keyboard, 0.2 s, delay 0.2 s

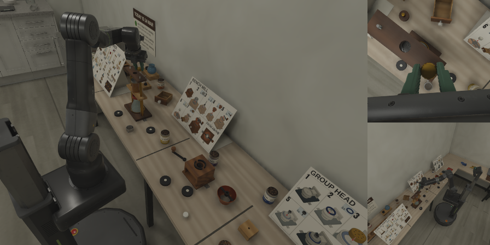R -214 619 1216, 8 94 33, 97 0 -24, 27. Base. Camera 982, 4 64 77, 100 -7 0

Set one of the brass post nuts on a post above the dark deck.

> f13 x27
